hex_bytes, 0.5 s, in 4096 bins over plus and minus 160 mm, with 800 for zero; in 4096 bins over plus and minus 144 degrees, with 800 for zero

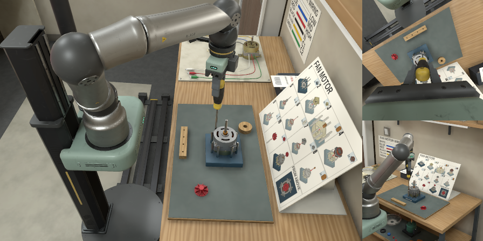R 99 541 694, -1 100 0, 41 0 91, 31. Base. Camera 802, -1 69 72, 100 2 0

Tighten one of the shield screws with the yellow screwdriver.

8037E88018027FF617CD6800800800
